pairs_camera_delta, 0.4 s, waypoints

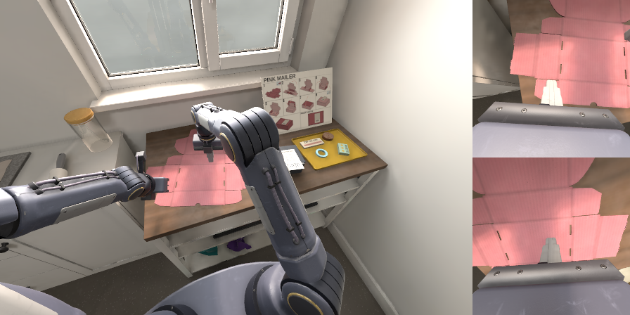R -108 6 766, 0 68 73, 100 -3 3, 0. L -280 108 667, -2 19 98, 100 -3 3, 0. Base. Head -18 47. Camera 1402, 0 -68 -73

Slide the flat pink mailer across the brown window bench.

R: position x=+0 y=+10 z=+10 | L: position x=+0 y=+9 z=+9 grip=+1 | base forward=+0 left=+0 turn_left=+0.0 | head pan=+0.1 tilt=+0.0
